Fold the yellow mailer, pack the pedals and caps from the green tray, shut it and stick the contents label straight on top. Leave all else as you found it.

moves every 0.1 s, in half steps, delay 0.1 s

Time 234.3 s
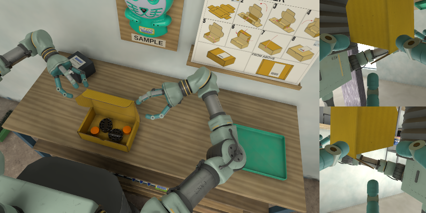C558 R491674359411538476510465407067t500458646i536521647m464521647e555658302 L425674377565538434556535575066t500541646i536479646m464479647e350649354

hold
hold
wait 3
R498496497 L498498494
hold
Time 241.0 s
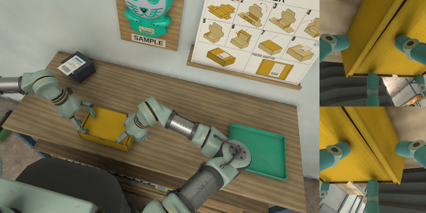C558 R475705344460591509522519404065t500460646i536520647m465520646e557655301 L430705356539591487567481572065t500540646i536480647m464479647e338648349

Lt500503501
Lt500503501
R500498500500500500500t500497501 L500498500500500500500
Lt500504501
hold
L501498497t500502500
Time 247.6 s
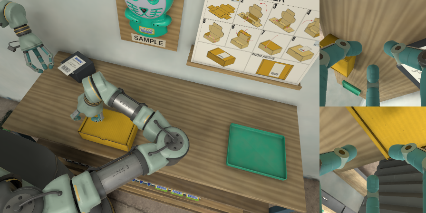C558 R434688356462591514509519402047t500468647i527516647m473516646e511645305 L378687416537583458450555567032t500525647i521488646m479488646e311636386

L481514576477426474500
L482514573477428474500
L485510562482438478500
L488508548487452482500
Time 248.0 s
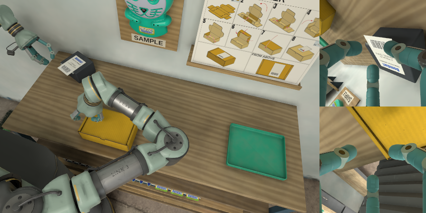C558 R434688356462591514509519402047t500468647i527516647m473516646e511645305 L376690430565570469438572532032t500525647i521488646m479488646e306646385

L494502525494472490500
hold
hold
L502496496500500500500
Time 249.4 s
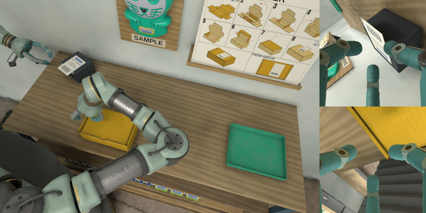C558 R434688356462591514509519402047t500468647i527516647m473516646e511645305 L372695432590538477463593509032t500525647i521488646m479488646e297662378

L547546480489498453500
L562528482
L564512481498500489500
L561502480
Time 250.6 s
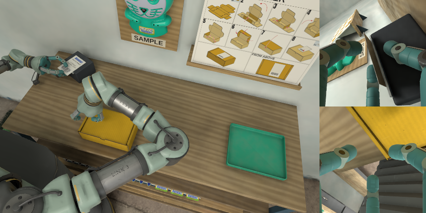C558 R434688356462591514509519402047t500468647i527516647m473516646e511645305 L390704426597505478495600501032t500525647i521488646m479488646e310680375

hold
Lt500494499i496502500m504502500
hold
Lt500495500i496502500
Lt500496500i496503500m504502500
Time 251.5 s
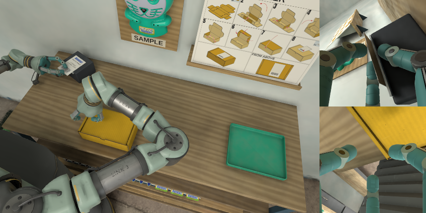C558 R434688356462591514509519402047t500468647i527516647m473516646e511645305 L390704426597505478495600501016t500515646i514492647m486492646e310680375

Lt500496500i496502500m504502500
Lt500496500i496503500m504502500
Lt500496500i495503500m504503500
Lt500496500i499500500m504503500
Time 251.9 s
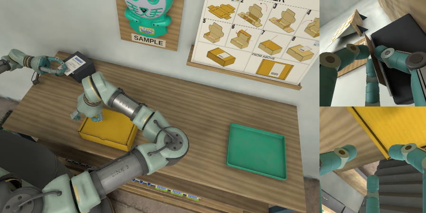C558 R434688356462591514509519402047t500468647i527516647m473516646e511645305 L390703426597505478495600501006t500510646i510494647m490494647e310680375

Lt500496500m505503499
Lt500495500i501500499m505504499
Lt500497498i494505497m504504497
Lt500494496i489508494m509507494
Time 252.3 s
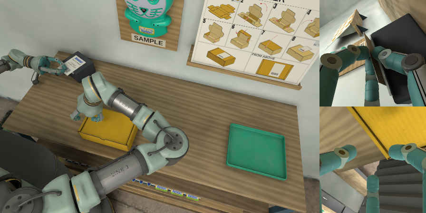C558 R434688356462591514509519402047t500468647i527516647m473516646e511645305 L390704426597505478495600501003t500508648i509493647m492494648e310680375

Lt500490493i485510491m514510490
Lt500489493i488508492m512509491
L501490497494500506500t500488494i489508493
L501476497482500516500t500489494i487509492
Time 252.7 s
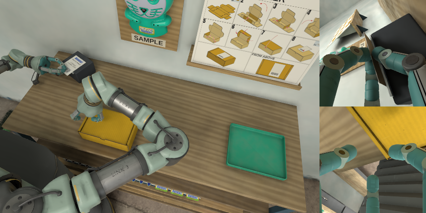C558 R434688356462591514509519402047t500468647i527516647m473516646e511645305 L390703426597505478495600501000t500508646i506495646m494495646e310679375

L503464501470500524500m511508492
L505454504466500529500i488508492m512508491
L509454506466500529500i488508492m513508492
L510452508469500526500
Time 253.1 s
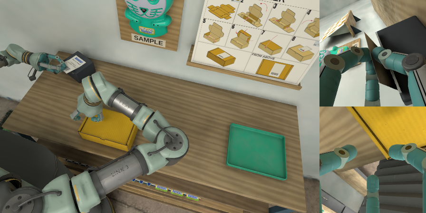C558 R434688356462591514509519402047t500468647i527516647m473516646e511645305 L391699426596513476483598487000t500507646i505496646m494496646e307675376

L510450508472498523500
L507446507477500519500
L505434504482500513500
L501420497
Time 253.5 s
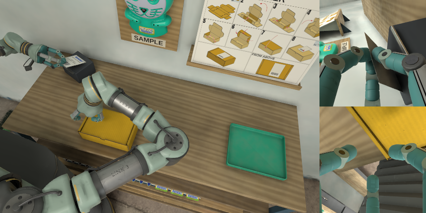C558 R434688356462591514509519402047t500468647i527516647m473516646e511645305 L392692428594523474470590470000t500507646i505496646m494496646e307667380

L497424492
L497450492
hold
hold
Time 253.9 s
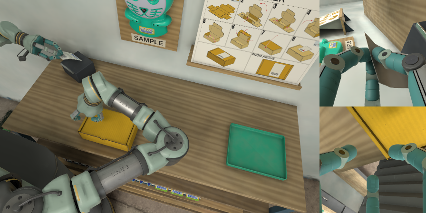C558 R434688356462591514509519402047t500468647i527516647m473516646e511645305 L392680428593525472467588466000t500507646i505496646m494496646e305661381

hold
hold
hold
B498493500
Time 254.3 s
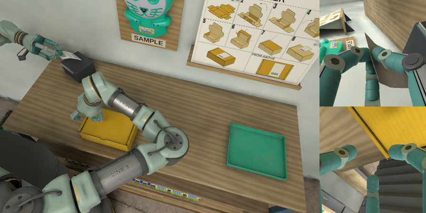C558 R434688356462591514509519402047t500468647i527516647m473516646e511645305 L392679428593524472467588466000t500507646i505496646m494496646e305661381

B496481500
B493466500
B490453500
B487443500
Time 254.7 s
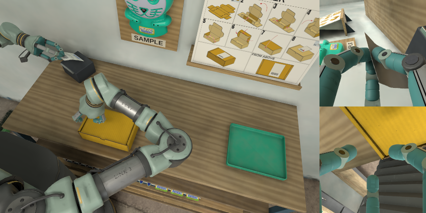C558 R441688352462592513510518402047t500468647i527516647m473516646e522645298 L398680424593524472467588466000t500507646i505496646m494496646e315661375

B486436500
B486434500
B486436500
B487441500
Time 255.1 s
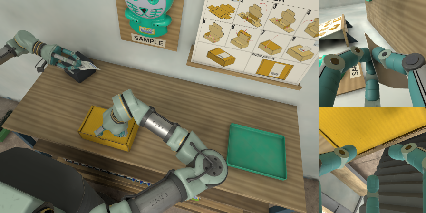C558 R461688338462591514509519402047t500468647i527516647m473516646e538645288 L419679411593524472467588466000t500507646i505496646m494496646e331661364

B489449500
L494498499 B491460500
B494474500
B497488500
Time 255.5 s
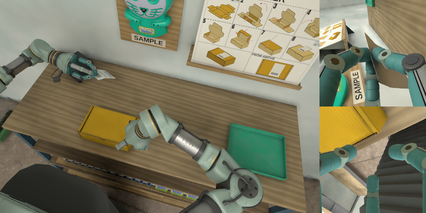C558 R480688327461591514509519402047t500468647i527516647m473516646e556645276 L437679399593525472467588466000t500507646i505496646m494496646e349661353

hold
hold
hold
hold
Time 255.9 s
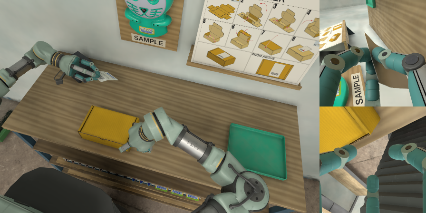C558 R481688326462591513510518402047t500468647i528516647m473516646e558645275 L438680398593524473467588466000t500507646i505496646m494496646e352661351

hold
hold
hold
hold
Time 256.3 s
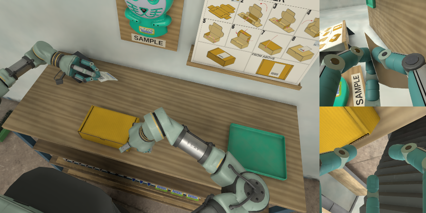C558 R481688325462591514509519402047t500468647i528516647m473516646e558645275 L439679398593524472467588466000t500507646i505496646m494496646e352661351

R497494521496506493500 L500502469500492500500
R497490544493514488500 L502504440502486499500
R495488563491520482500 L502506413502480499500
R493486575489522479500 L501506400502476499500
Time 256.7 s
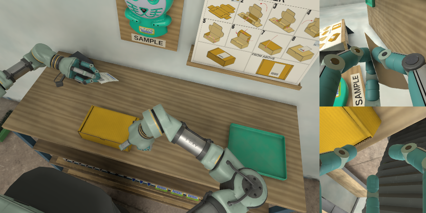C558 R481687329465593513507516402047t500468647i528516647m473516646e556644278 L439680394594525476468588465000t500507646i505496646m494496646e346663348

R492486585487526475500 L502508387502472499500
R493484597485528472500 L505510374502468499500
R491482602484530470500 L508510367502466499500
R492484585487526475500 L507506384501472497500
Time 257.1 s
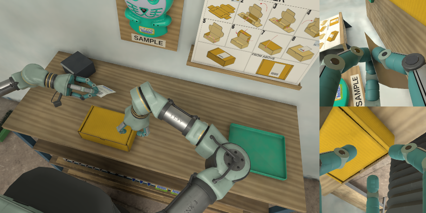C558 R480686343480597509494508401047t500468647i528516647m473516646e546636292 L440682376597525492474588461000t500508646i505496646m494496646e328666337

R493488556492518484500 L506502420501482497500
R494496528496510490500 L506498456501490497500
R493498516498506494500 L508498471500494500500
R492498514498504497500 L507498474500496500500
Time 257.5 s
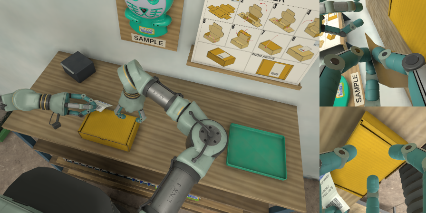C558 R479684355492600504482502402047t500468647i528516647m473516646e533629303 L440684361597524506481589459000t500508646i505496646m494496646e319662332

R491496515498504497500 L506500472500496500500
R490496514498504497500 L508500471500496500500
R490496514500504496500 L506498472500494500500e513422532
R491496513500506496500 L507496470e519410538
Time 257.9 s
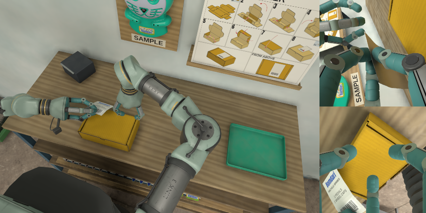C558 R477684358495600502479501402047t500468647i528516647m473516646e529628306 L441684357597524508482589458000t500507646i505496646m494496646e318657332

R492498514498504497500 L507494470500496500500e522414536
R492498514497506495500 L510500470500494500500e530434533
R489498516497506495500 L530506472e546460539
R486498516498506494500 L553510471e569482549
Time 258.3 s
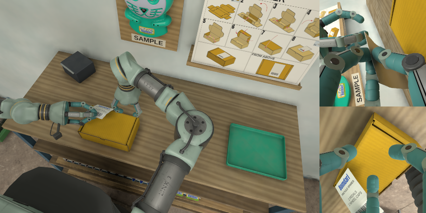C558 R476684362498600501476500403047t500468647i528516647m473516646e523626309 L443684352597523512484589457000t500507646i505496646m494496646e323641340

R490496511 L573510470501500502500e578502552
L573508470e575514545
R502498499500500500500 L550504478e550514527
L525500487e526512512
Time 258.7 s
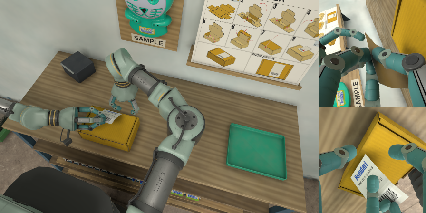C558 R474684364500600500474500403047t500468647i528516647m473516646e520626310 L453686348596523512484589457000t500507646i505496646m494496646e333641347

hold
hold
hold
R501496497
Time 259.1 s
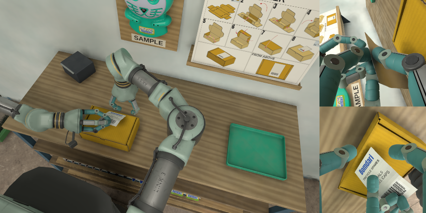C558 R474684364500600500474500403047t500468647i528516647m473516646e520626310 L456687347596523512484589458000t500507646i505496646m494496646e336642348

hold
R505496497 L503496498
R505498497 L504496500
hold
L503496498
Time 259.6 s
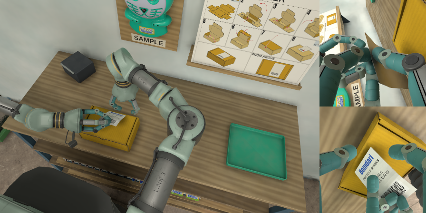C558 R474684364500600500474500403047t500468647i528516647m473516646e520626310 L456686347596523512484589457000t500507646i505496646m494496646e336642348

hold
hold
L498504494499500498500
L496510490e490530492
L495520492496498498500
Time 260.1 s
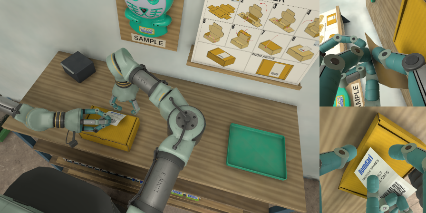C558 R475684364500600500474500403047t500468647i528516647m473516646e520626310 L456686347597523512484589457000t500507646i505496646m494496646e336642348

L497522492496500500500
R497502499 L500524496488500503500
R493508500 L501522494478500507500e501518497
R481524503 L502520496468500509500
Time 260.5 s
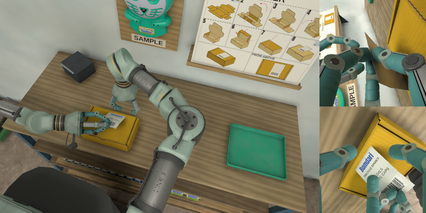C558 R474684364500600500474500403047t500468647i528516647m473516646e520626310 L455691346597524512484588454000t500507646i505496646m494496646e335648347

R468536506 L501520494460500511500
R459548507 L501518497455500512500
R458550508 L501516497456500513500
R460550508 L501512497466500510500
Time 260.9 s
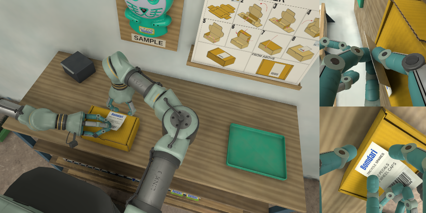C558 R469691366500600500474500403047t500468647i528516647m473516646e515631313 L455695346595532505479572433000t500507646i505496646m494496646e336648347

R465548508 L502504496478500507500
R477542505
R488538500 L502498496
R498530497
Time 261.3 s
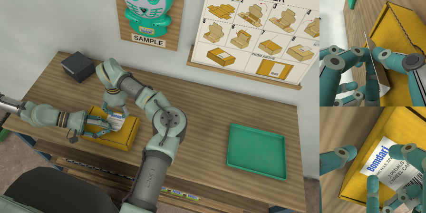C558 R463699367500600500474500403047t500468647i528516647m473516646e510636315 L455697346593536500477562425000t500507646i505496646m494496646e336646348

R502524496
R502514496
hold
hold
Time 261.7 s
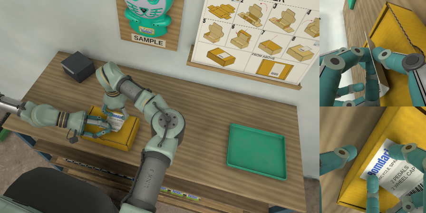C558 R463702367500600500474500403047t500468647i527515646m473515646e510638315 L455697346593536500477562425000t500507646i506496646m494496646e337647348

Ri500501501
hold
Rm500501502
Ri500501502
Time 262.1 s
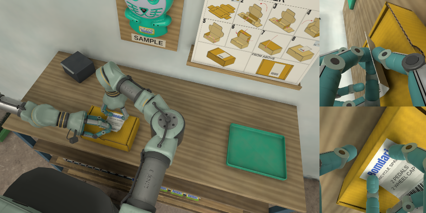C558 R463702367500600500474500403047t500468647i528515646m473516646e510638315 L455697346593536500477562425000t500507646i506496646m494496646e337647348

Rm499501502
hold
hold
Ri499502502 Lt500495497i494504496m506504496
Lt500500499i499500500m501500500
